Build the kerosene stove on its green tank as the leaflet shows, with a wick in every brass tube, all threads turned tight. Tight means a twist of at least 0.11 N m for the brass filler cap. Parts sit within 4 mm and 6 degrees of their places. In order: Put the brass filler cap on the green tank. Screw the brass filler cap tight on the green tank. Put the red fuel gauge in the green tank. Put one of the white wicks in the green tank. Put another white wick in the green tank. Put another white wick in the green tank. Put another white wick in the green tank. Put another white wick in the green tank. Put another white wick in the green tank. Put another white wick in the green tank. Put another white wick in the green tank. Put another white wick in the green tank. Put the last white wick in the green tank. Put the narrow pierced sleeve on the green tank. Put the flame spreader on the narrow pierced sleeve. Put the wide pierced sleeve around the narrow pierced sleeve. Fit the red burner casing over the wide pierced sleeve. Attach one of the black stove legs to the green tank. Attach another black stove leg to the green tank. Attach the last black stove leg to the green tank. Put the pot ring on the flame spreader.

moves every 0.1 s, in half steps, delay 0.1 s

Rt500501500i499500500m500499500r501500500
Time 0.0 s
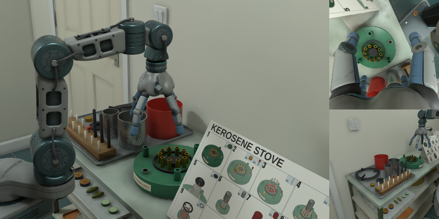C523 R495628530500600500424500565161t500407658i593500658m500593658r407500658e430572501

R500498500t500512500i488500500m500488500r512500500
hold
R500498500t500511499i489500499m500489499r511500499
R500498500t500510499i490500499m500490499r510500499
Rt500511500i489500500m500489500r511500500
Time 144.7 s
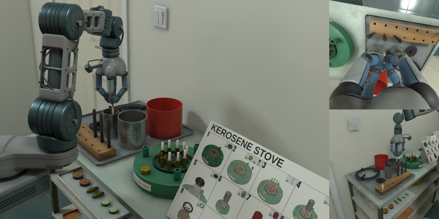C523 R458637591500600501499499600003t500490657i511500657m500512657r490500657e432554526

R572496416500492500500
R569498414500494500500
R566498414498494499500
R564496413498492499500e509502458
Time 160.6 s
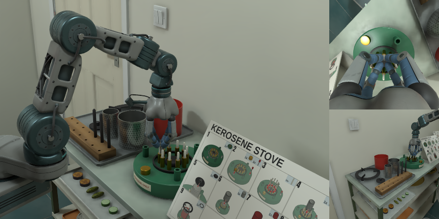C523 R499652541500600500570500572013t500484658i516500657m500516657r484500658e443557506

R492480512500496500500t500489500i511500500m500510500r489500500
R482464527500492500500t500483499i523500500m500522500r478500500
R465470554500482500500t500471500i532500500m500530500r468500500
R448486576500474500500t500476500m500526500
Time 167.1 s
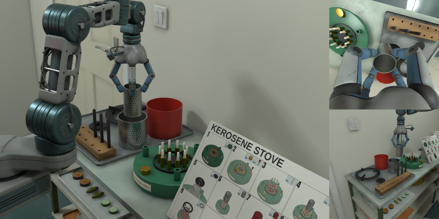C523 R476622582500600500493500600057t500463657i538500657m500538657r463500657e436555522

R570502415
R569500413
R569500416
R569502416
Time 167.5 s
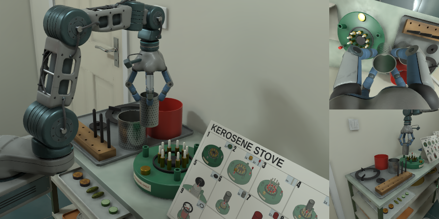C523 R493623561500600500493500600057t500463657i538500657m500538657r463500657e439555513

R569502416
R565502419e526512474
R560506427
R539522451
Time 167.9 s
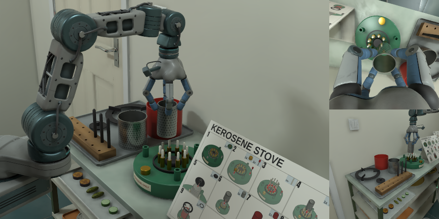C523 R506623545500600500493500600057t500463657i538500657m500538657r463500657e443556509

R519532479
R503524495
hold
R499500502
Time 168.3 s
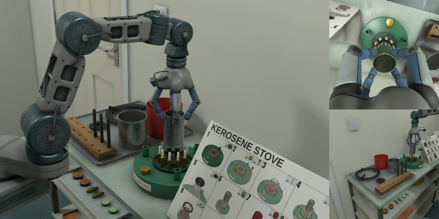C523 R510628540500600500493500600057t500463657i538500657m500538657r463500657e446557507

hold
hold
hold
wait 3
R501520498
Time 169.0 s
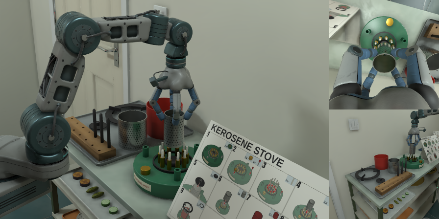C523 R510628541500600500493500600057t500463657i538500657m500538657r463500657e446557507

R501540498
R500544500
R500538500
R498538499
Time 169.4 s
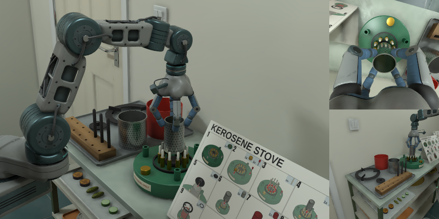C523 R510635541500600500493500600057t500463657i538500657m500538657r463500657e447558507

R499540497
R500538500
R500536500
R500522500
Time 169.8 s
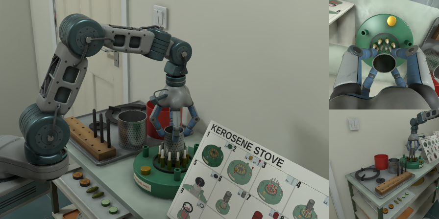C523 R510644541500600500493500600057t500463657i538500657m500538657r463500657e449559508

R500508500
hold
hold
R500500500t500508498i486500496m500486496r515500495
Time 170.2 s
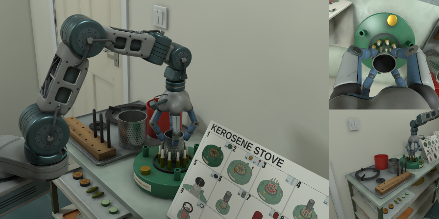C523 R510646540500600500493500600058t500462657i539500658m500539657r462500658e449559508

Rt500503500i495500499m500495499r505500499
Rt500499500i501500500m500501500r499500500
Rt500497500i503500500m500503500r497500500
Rt500495500i505500500m500505500r495500500
Rt500491500i508500500m500509500r490500500
Rt500493500m500506500r492500500
Ri504500500r495500500
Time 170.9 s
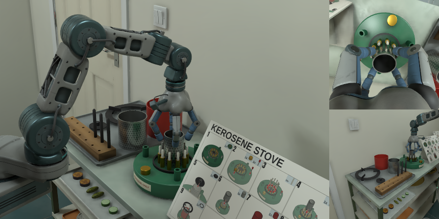C523 R510646540500600500493500600074t500454657i546500658m500547657r454500658e449559508

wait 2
R500498500
R500486500
R500474500
R500472500
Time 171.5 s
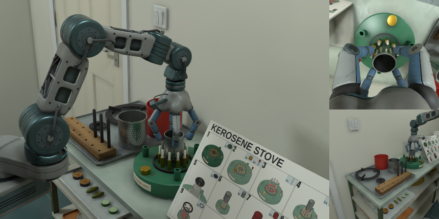C523 R510644540500600500493500600076t500453657i547500658m500547657r452500658e448559507

R500476500
R500486500
hold
hold
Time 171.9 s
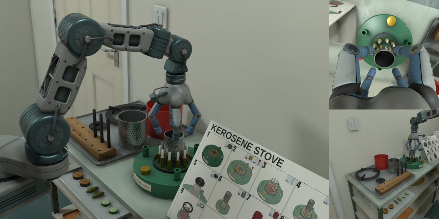C523 R510640540500600500493500600076t500453657i547500658m500547657r452500658e448558507

hold
R490482512t500512500i488500500m500488500r512500500
R477468528r513500500
R457480551t500512500i488500500m500488500r513500500
R441502571t500512500i487500500m500488500r513500500
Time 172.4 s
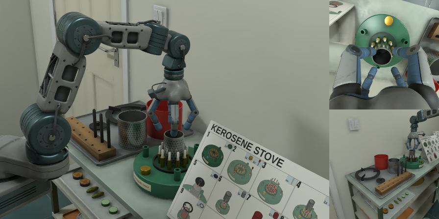C523 R507636544501600500493500600056t500463657i538500658m500538657r462500658e445557509

R432512582t500512500i488500500m500488500r513500500
R430512585t500502500i498500499m500498500r503500499
R431512584t500504498i493500497m500493497r508500497e487500527
R431512584t500503500i496500500m500495500r503500500e490502529
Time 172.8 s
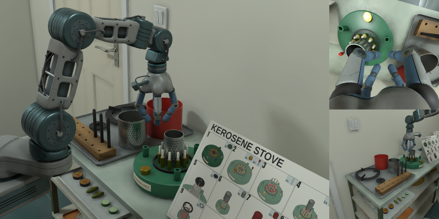C523 R492638562501600500493500600038t500472657i528500657m500529657r473500657e440556515

R429514583t500504499i494500499m500494499r506500499
R430514585t500506498i491500497m500491497r509500497
R431512584t500501501i499500501m500499501r500500501
R431512584t500501500i498500499m500498499r502500499
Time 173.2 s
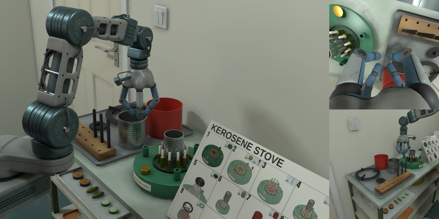C523 R477641580501600500493500600024t500478656i521500655m500521655r480500655e438556523

R431512584t500498502i503500502m500503502r496500502
R431512584
R431512584
R431514584
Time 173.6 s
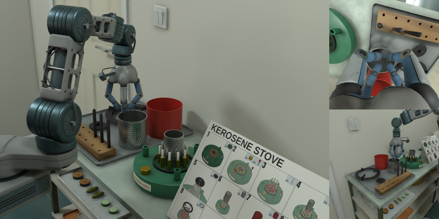C523 R464644595500600500493500600027t500476657i522500656m500522657r478500657e436557532

R431514584
R431514584
R431516584e482522567
R433524580e482528567
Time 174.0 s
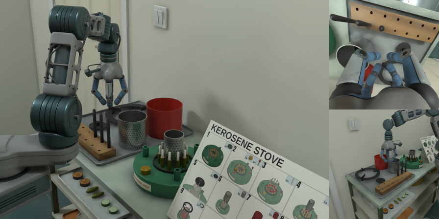C523 R449647613500600500493500600028t500476658i523500657m500523657r477500657e433560547

R444546566
R456566552
R475570531
R490558512
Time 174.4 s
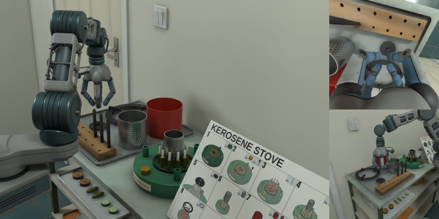C523 R436658629500600499493501600028t500476658i523500657m500523657r477500657e429567563

R499534502
hold
hold
hold
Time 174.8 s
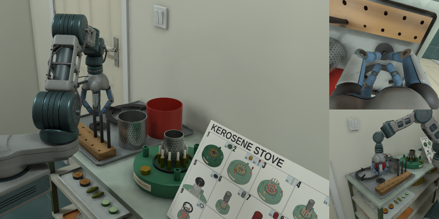C523 R435664630500600500493500600028t500476658i523500657m500523657r477500657e429569565

hold
hold
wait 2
R500516500
R500532500
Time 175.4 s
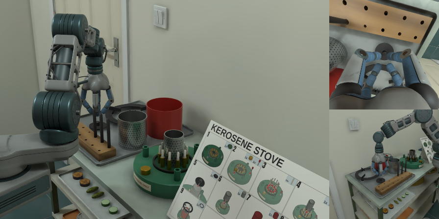C523 R435665630500600500493500600028t500476658i523500657m500523657r477500657e429569565

R500544500
R498546499
R498540499
R500530500
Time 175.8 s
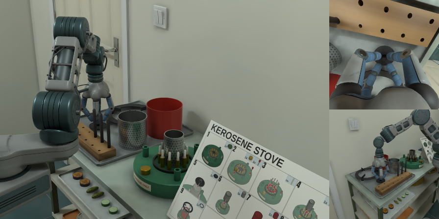C523 R435674630500600500493500600028t500476658i523500657m500523657r477500657e429572568

R501516498
hold
hold
hold
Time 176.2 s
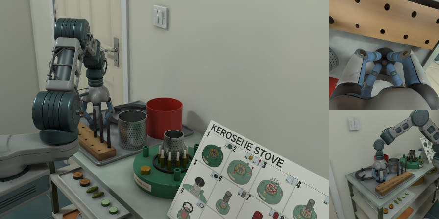C523 R435676630500600500493500600028t500476658i523500657m500523657r477500657e429573569

Rt500505500i496500501m500496501r504500501
R500500500
Rt500505500i496500500m500495500r505500500
Rt500506500i494500500m500494500r506500500
Rt500505500i494500500m500494500r506500500
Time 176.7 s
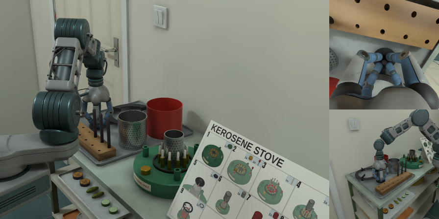C523 R435677630500600500493500600020t500481658i519500658m500519658r480500658e429573569

Rt500506500m500495500r506500500
Rt500501499i499500499m500499499
Rt500505497i493500496m500493496r507500496
Rt500508495i487500493m500487493r512500493
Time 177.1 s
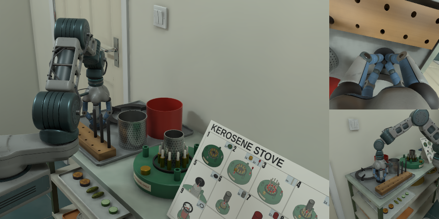C523 R435676630500600500493500600013t500484658i517500658m500517658r485500659e429573569

hold
Ri488500494m500488494
Rt500507497
hold
hold
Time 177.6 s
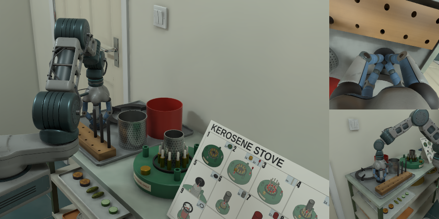C523 R435677630500600500493500600011t500485657i515500658m500515658r486500658e429573569

R500472500
R502442497
R509416489
R518404480
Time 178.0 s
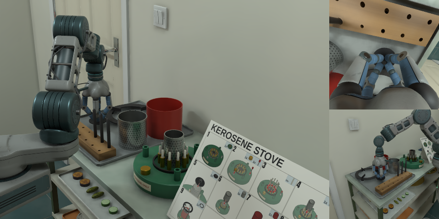C523 R435668629500600500493500600011t500485657i515500658m500515658r486500658e429570567

R529404466t500508496i486500493m500486493r513500493
R539414451t500509495i485500492m500485492r514500492
R551430437t500510495i484500491m500484491r515500491
R560446430
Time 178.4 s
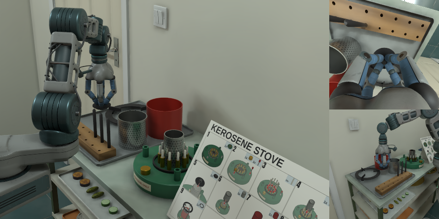C523 R442649621500600501493499600011t500486657i515500657m500515657r486500657e430562555

R566464421i484500492r515500492
R568474418m501485492e519490431
R569480416
R571482417
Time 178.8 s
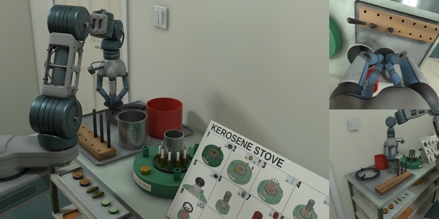C523 R456642604500600501493499600010t500486657i515500657m500515657r486500657e434558539

R571484417
R569484416
R569482416
R568482418
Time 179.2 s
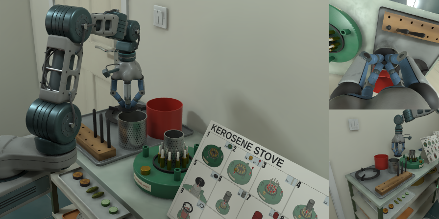C523 R473637584500600501493499600010t500486657i515500657m500515657r486500657e437556524

R568484418
R569482416
R571482417
R570482419
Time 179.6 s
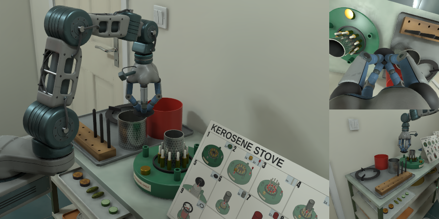C523 R486634568500600501493499600010t500486657i515500657m500515657r486500657e438555517

R568484418
R568482418e523508469
R567484420
R563490426
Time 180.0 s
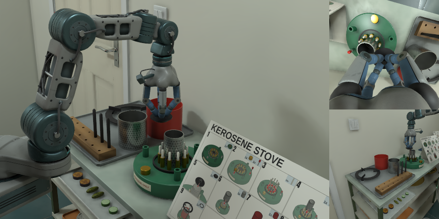C523 R501630551500600500493500600010t500486657i515500657m500515657r486500657e442556510

R546510449
R524526470
R509522487
R502508497
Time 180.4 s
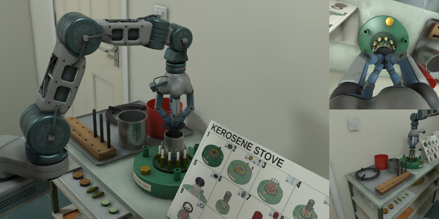C523 R510633541500600500493500600010t500486657i515500657m500515657r486500657e447558507

hold
hold
hold
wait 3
R500512500t500509496i484500491m501484492
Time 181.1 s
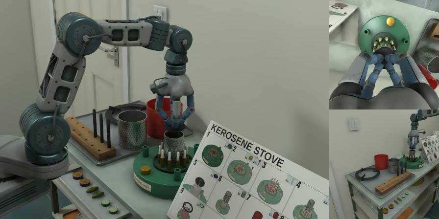C523 R510634541500600500493500600010t500486657i515500657m500515657r486500657e447558507

R500524500
R500530500m501484492
R498526499m501484492
R498514499m501484492
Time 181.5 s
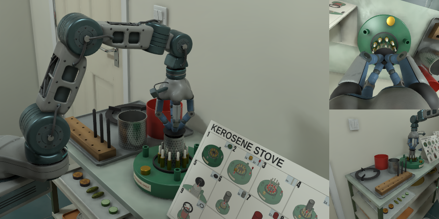C523 R510639541500600500493500600010t500486657i515500657m500515657r486500657e448558507

Rm501484492
R500500500m501484491
Rm501484491
Rt500507497i488500494m501488494r511500494
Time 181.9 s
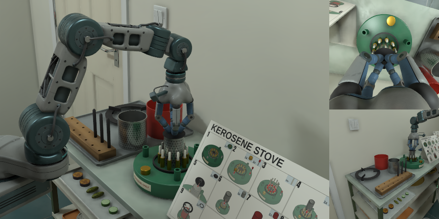C523 R510640541500600500493500600010t500486657i515500657m500515658r486500657e448558507

Rt500502499i496500498m500496498r504500498
Rt500499500i501500500m500501500r499500500
Rt500497500i503500500m500503500r497500500
Rt500495500i505500500m500505500r495500500
Rt500483499i517500499m500517499r483500499
Rt500478500i527500500m500527500r473500500
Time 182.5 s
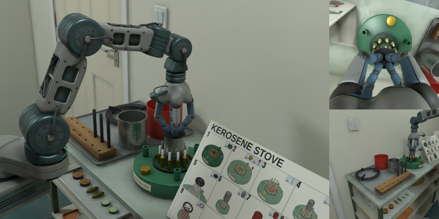C523 R510640541500600500493500600019t500481658i519500658m500519658r481500658e448558507

Rt500468500i535500500m500534500r465500500
Rt500466501i538500500m500537500r462500500
Rt500467500i532500500m500532500r468500500
R500498500m500521499
